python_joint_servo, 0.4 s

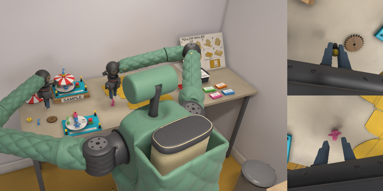R joints 105 45 -109 116 -84 78 44, 688 -158 83, 0 0 -100, 42 -91 0, 31. L joints 85 47 -85 100 86 -92 -34, 810 241 71, 0 1 -100, -100 -6 0, 13. Torso joints 534. Camera -625 568 1155, 65 -49 -58, -56 -83 6
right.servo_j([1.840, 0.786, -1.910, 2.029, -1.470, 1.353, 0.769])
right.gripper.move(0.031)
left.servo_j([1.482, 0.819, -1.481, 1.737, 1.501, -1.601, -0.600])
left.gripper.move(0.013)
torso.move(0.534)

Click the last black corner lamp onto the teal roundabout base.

right.servo_j([1.830, 0.783, -1.917, 2.027, -1.484, 1.344, 0.773])
left.servo_j([1.475, 0.858, -1.481, 1.945, 1.514, -1.615, -0.785])
left.gripper.move(0.000)
torso.move(0.542)
